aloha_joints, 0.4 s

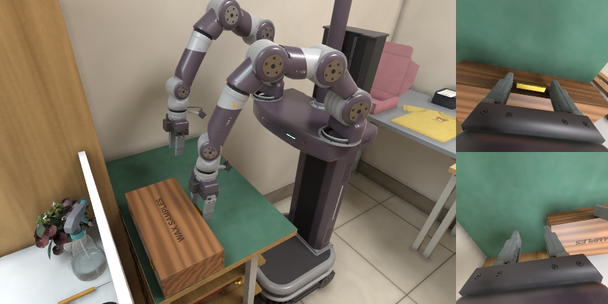R joints -4 25 27 94 -2 26 6, 482 -161 166, 13 0 -99, 0 100 0, 48. L joints -16 42 28 84 -9 17 25, 500 71 74, 17 0 -99, -1 100 0, 75. Torso joints 709. Base. Camera 758 668 710, -43 -72 -55, -86 51 1
[-0.284, 0.728, 0.490, 1.467, -0.154, 0.295, 0.439, 0.80, -0.074, 0.436, 0.476, 1.647, -0.032, 0.450, 0.097, 0.52, 0.709, 0.000, 0.000, 0.000]

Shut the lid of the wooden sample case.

[-0.297, 0.619, 0.519, 1.566, -0.172, 0.276, 0.471, 0.80, -0.074, 0.434, 0.477, 1.649, -0.032, 0.449, 0.097, 0.52, 0.709, 0.000, 0.000, 0.000]
